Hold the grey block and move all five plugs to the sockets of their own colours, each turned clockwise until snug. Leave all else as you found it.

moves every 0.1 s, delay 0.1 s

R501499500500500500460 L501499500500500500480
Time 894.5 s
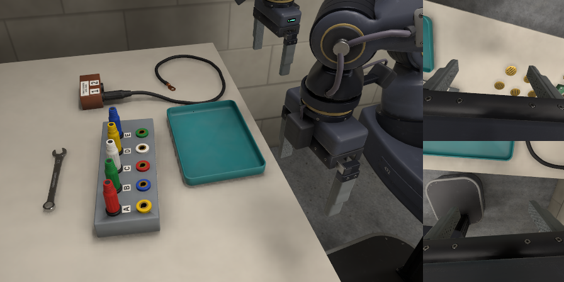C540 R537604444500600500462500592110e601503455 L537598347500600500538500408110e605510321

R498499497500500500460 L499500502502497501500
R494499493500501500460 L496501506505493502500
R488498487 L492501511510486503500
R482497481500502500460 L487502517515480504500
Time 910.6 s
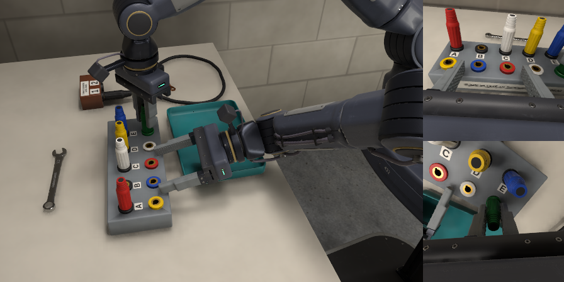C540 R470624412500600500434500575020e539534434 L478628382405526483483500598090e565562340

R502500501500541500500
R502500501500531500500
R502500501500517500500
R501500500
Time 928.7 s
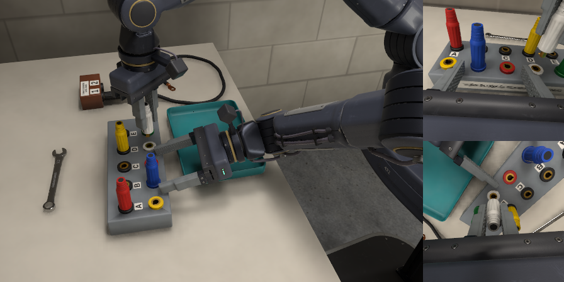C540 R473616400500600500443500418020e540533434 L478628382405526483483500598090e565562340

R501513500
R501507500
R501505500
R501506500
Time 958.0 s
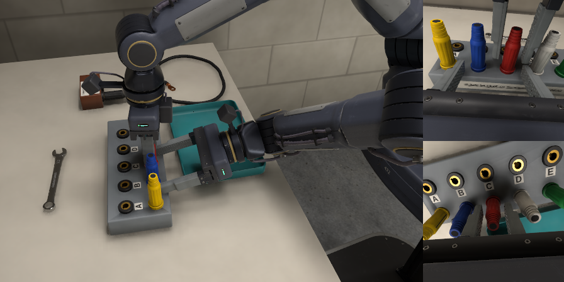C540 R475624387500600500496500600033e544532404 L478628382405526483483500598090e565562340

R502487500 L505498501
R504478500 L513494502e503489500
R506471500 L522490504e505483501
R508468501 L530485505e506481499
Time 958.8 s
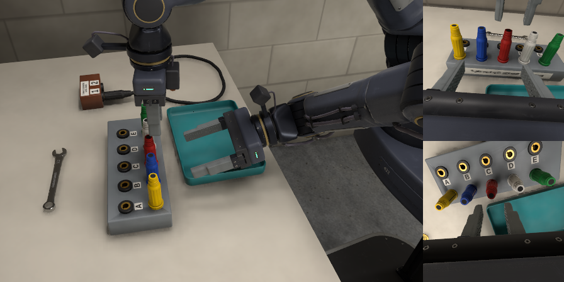C540 R479606388500600500496500600033e552522407 L495619385406529484483500599090e569550339

R510486501e508493499 L517486503
R506494500 L508493501
R503498499
hold
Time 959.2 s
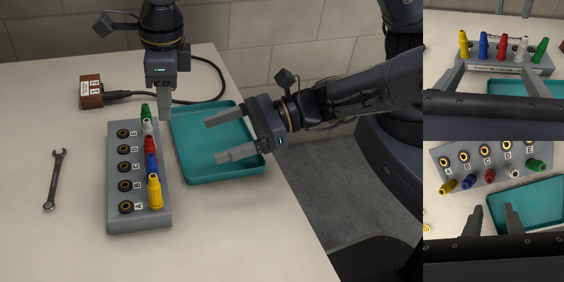C540 R484599389500600500496500600033e557518408 L503613386406529484483500599090e571544338

hold
hold
hold
hold
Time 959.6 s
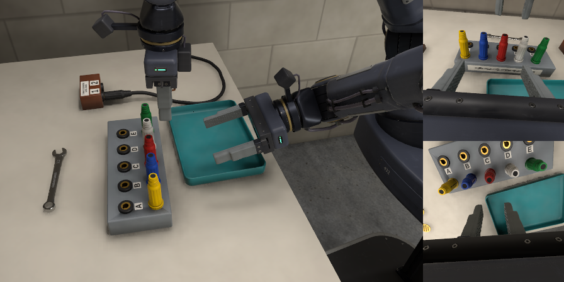C540 R483599389500600500496500600033e557518408 L503613386406529483483500598090e571544339

hold
hold
hold
hold
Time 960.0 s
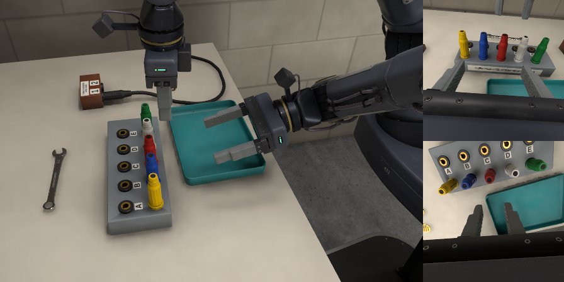C540 R483599389500600500496500600033e557518408 L503613386406529483483500598090e571544339

done
